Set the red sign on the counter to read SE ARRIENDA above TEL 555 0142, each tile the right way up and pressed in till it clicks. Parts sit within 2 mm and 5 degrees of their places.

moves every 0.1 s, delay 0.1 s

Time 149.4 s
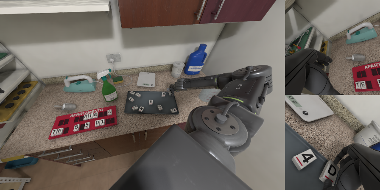C548 R556644387500600500499500600022t514515591i514563592m505537554r492534549l482533544e596555318 L387557296500600500567500426081t513510603i518411604m503410605r489410602l476412586e391514203 E459548

R436489476500496500500
R429494473500495500500
R426497472500495500500r499501499l500501500
R426499471500496501500
R426499471500496501500
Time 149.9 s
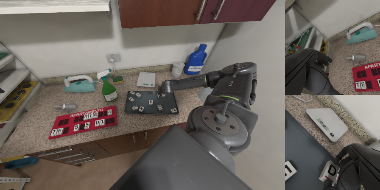C548 R529641377501600500493500600023t514515591i514563592m505538553r492535548l482534543e590556325 L387557296500600500567500426081t513510603i518411604m503410605r489410602l476412586e391514203 E459548

R426499471500496501500e451507536
R425499471500496500500
R425499471500495500500
R426499471500496500500
R426499471500496500500e433511523
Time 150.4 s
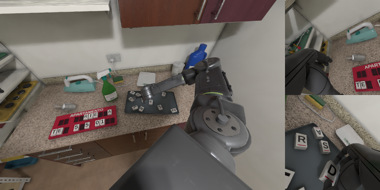C548 R498641365500600500488500599023t514515591i514563592m505538553r491536547l482535543e570560339 L387557296500600500567500426081t513510603i518411604m503410605r489410602l476412586e392514203 E459548

R426499471500496500500e429510518
R426499470500495500500e428508513
R426499470500495501500e423501508
R426499471500496501500e417492502
R426500472500496501500e415488495
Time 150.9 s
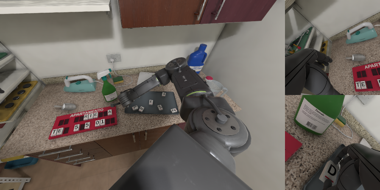C548 R467641353500600500482500598023t514515591i514563592m505538553r491536547l482535543e541563346 L387557296500600500567500426081t513510603i518411604m503410605r489410602l476412586e392514203 E459548

R427502472500496500500e416488487
R433505474500496500500e428498482
R442506477500496500500e442506480
R458507483e460510483
R472506488500498501500
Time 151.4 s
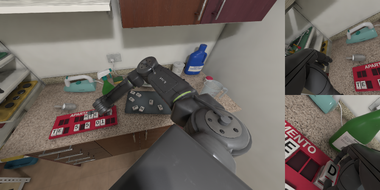C548 R439643342501600500476500597023t514515591i514563592m505538553r491536547l482535543e509561341 L388557296500600500567500426081t513510603i518411604m503410605r489410602l476412586e393514203 E459548

R486503494
hold
hold
hold
hold
hold
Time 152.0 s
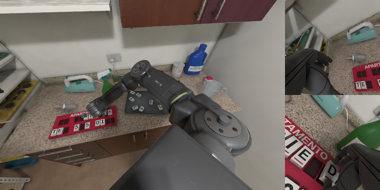C548 R433644340500600500475500597023t514515591i514563592m505538553r491536547l482535543e502563338 L388557296500600500567500426081t513510603i518411604m503410605r489410602l476412586e392514203 E459548

R502500500
R503500500
hold
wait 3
R501503500500501500500
R501507500
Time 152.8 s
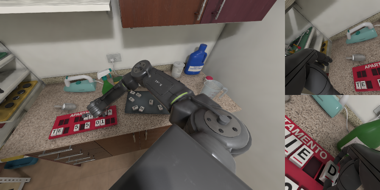C548 R433645340500600500475500597023t514515591i514563592m505538553r491536547l482535543e502563338 L388557296500600500567500426081t513510603i518411604m503410605r489410602l476412586e392514203 E459548

R501509500
R501509500
R502508500
R502508499
R501508499
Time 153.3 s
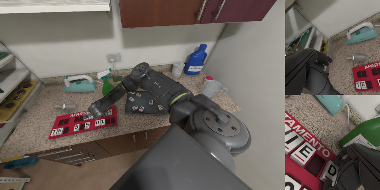C548 R433648340500600500476500597023t514515591i514563592m505538553r491536547l482535543e502565337 L388557296500600500567500426081t513510603i518411604m503410605r489410602l476412586e392514203 E459548

R501508500
hold
hold
hold
R501502500t501512497i501488496
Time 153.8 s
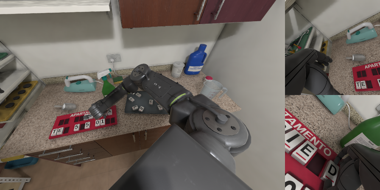C548 R433650341500600500476500597023t514515590i514563591m505538553r491536547l482535543e501567338 L387557296500600500567500426081t513510603i518411604m503410605r489410602l476412586e392514204 E459548

R502498500t500504499i500496499
Rt500499500i500500501
R502497500t500498500i500501500
Rt498498500i500502500
R501496499t499498500i500503500
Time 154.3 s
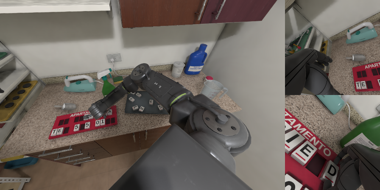C548 R434649340500600500476500597025t514513591i514564592m505538553r491536547l482535543e502566337 L388557296500600500567500426081t513510603i518411604m503410605r489410602l476412586e392514203 E459548

R501489499t500495501i500506500m500500501r500500501l500500501
R502483500t500496501i499505500m500499505r500499504l500499503e502488503
R510479504500502500500m500500505r500499503l500499502e507484506
R522480508500503500500m500500505r500499505l501499504e512477509
R538486514500506500500m500500505r500499504e524477513
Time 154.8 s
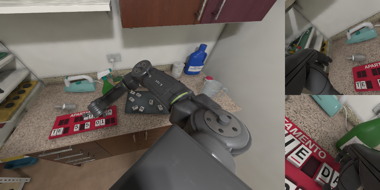C548 R435644341500600500477500597032t513509591i513570592m505537558r491535550l481534546e503563338 L388557296500600500567500426081t513510603i518411604m503410605r489410602l476412586e392514203 E459548

R552493520500507500500m500499504r500499504l501499503e534482515
R563497526500509500500r500500502l500499502e546488516
R569499528500510499500e554492515
R572499529500510499500r500500501l500500501e559495512
R573500529500510499500e564499508
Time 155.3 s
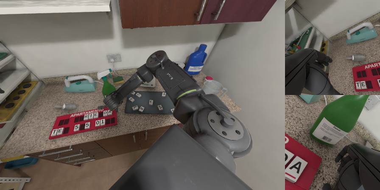C548 R457642351500600500488500599032t512509592i513570592m505536562r491534555l482532549e519556345 L388558296500600500567500426081t513510603i518411604m503410605r489410602l476412586e392514203 E459548

R573500529500510500500e568498504
R573500529500511500500e565497499
R573500529500511500500
R572499529500510499500
R573500528500510499500e567508482
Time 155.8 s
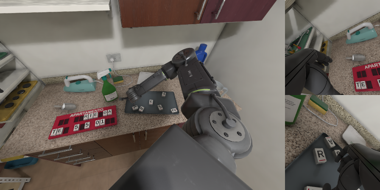C548 R487641364499600500503500600032t512509592i513570592m505536562r492534556l482533550e547554347 L387557296500600500567500426081t513510603i518411604m503410605r489410602l476412586e392514203 E459548

R572500528500510499500e565508478
R573503529500511500500e560511474
R573505530501511500500
R573507529501510500500
R571507528501510499500
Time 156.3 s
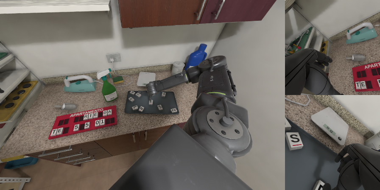C548 R517642377499600500518501598032t512509592i513570592m505536562r492534556l482533550e573557338 L387557296500600500567500426081t513510603i518411604m503410605r489410602l476412586e392514203 E459548

R565509525500509499500
R556509522500508500500
R542510516501506500500
R529508511501504500500
R516505505
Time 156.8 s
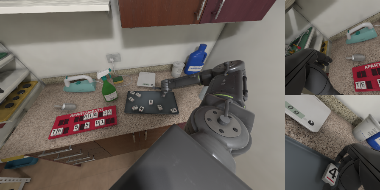C548 R542647387499600500529500596032t512509592i513570592m505536562r492534556l482533550e585557330 L387557296500600500567500426081t513510603i518411604m503410605r489410602l476412586e391514203 E459548

hold
hold
hold
R499499499500501500500
hold
R499503499500500500500t501505499i501495500
